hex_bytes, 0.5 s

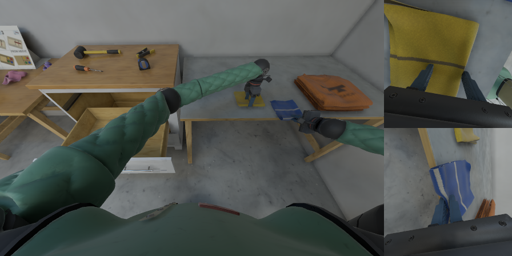R 575 551 485, -6 57 82, -1 -82 57, 8. L 356 550 626, 5 100 -6, 1 -6 -100, 62. Base. Head 0 53. Camera 1370, -1 80 60, 100 1 0

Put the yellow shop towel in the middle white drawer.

800800800800800800F667FF7CC80A7FC7E07FE6F6800800800800800
